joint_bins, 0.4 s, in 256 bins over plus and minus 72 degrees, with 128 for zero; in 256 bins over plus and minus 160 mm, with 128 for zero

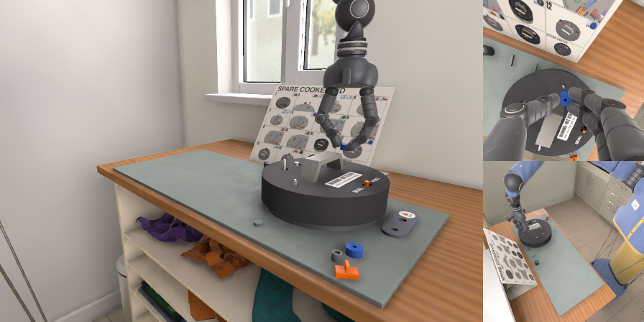R joints 113 28 -123 88 -70 20 -158, 869 -214 140, 0 -2 -100, 58 -82 2, 13, tips 0 -18 177, 15 18 178, -15 18 178. Torso joints 716. Base. Camera 362 -701 278, 43 86 -27, 89 -45 -1

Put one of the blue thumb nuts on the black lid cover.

127 128 128 128 129 127 127 0 128 126 129 128 129 128 128 129 128 128 128 128 128
